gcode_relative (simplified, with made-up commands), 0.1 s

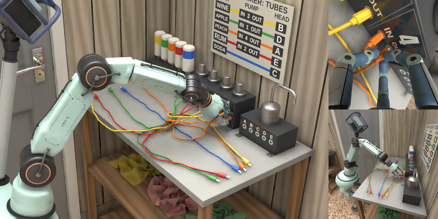R 690 -153 56, 71 3 -70, 38 -86 34, 12, tips 0 -17 146, 8 4 143, -14 8 146. Base. Camera -454 -1343 975, 51 71 -48, 82 -58 1

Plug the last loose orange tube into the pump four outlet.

G91 G1 X-4.7 Y-0.6 Z0.0 A-0.1 B-0.6 C-0.8 S12.6
